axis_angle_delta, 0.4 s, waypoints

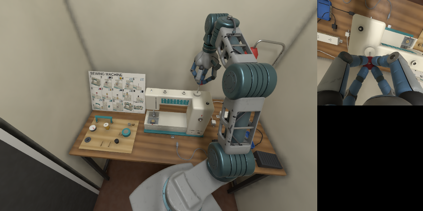R 430 -323 1107, 0 0 -100, 88 48 0, 18, tips 0 -20 156, 18 0 156, 0 17 155, -19 0 156. Base. Head -26 47. Camera 11 128 1532, 61 -30 -74, -44 -90 0

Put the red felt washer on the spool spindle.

position: 0.0 0.0 -1.1; gripper: 0.3; thumb: 0.0 0.1 -0.1; index: -0.4 0.0 -0.2; middle: 0.0 -0.3 -0.1; ring: 0.3 0.0 -0.2
base: 0.0 0.0 0.0
